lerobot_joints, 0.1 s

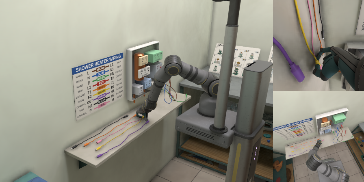R joints -51 56 -26 113 83 -26 -64, 485 59 4, 5 -58 -81, 100 7 2, 0, tips 13 30 89, 22 47 90, 6 37 54. Torso joints 590. Base. Camera -510 1363 835, 59 -72 -37, -77 -63 1
{"j1.pos": -51.3, "j2.pos": 55.6, "j3.pos": -26.4, "j4.pos": 112.6, "j5.pos": 83.5, "j6.pos": -25.8, "j7.pos": -64.0, "grip.pos": 0, "thumb_x.pos": 13.4, "thumb_y.pos": 29.8, "thumb_z.pos": 89.0, "index_x.pos": 21.6, "index_y.pos": 46.7, "index_z.pos": 90.4, "middle_x.pos": 5.7, "middle_y.pos": 37.3, "middle_z.pos": 53.7, "t1.pos": 589.8, "forward.pos": 0.0, "left.pos": 0.0, "turn_left.pos": 0.0}

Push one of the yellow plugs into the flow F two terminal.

{"j1.pos": -51.5, "j2.pos": 55.1, "j3.pos": -26.2, "j4.pos": 113.1, "j5.pos": 84.2, "j6.pos": -25.6, "j7.pos": -65.5, "grip.pos": 1, "thumb_x.pos": 16.4, "thumb_y.pos": 40.0, "thumb_z.pos": 84.2, "index_x.pos": 17.2, "index_y.pos": 37.3, "index_z.pos": 85.0, "middle_x.pos": 5.7, "middle_y.pos": 37.8, "middle_z.pos": 52.8, "t1.pos": 589.3, "forward.pos": 0.0, "left.pos": 0.0, "turn_left.pos": 0.0}
